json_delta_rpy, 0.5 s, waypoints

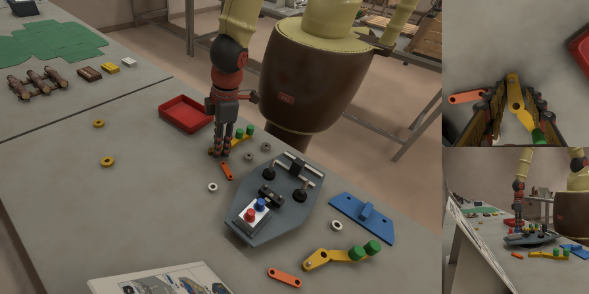R 516 -50 23, 0 0 -100, -62 -79 0, 36. Base. Camera 927 226 504, -60 -39 -70, -61 79 8

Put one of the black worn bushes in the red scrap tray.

{"arm": {"position": {"x": 0.9, "y": 0.2, "z": 21.6}, "rotation": {"roll": 0.0, "pitch": -0.1, "yaw": 0.0}, "grip": 0.29}}
